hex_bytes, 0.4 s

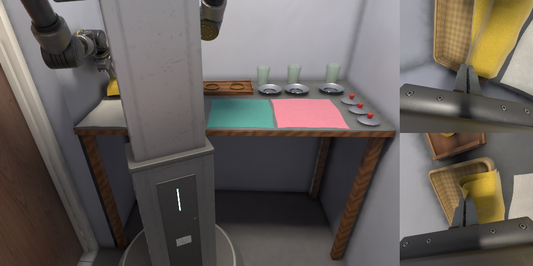R -254 409 1218, 5 89 45, -9 45 -89, 2. L -438 408 1238, 4 89 45, -9 45 -89, 2. Base. Camera 511, -3 52 85, 100 5 0

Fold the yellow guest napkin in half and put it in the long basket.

80372F92D800800800FFF7FF73092B800800800F3A800800800
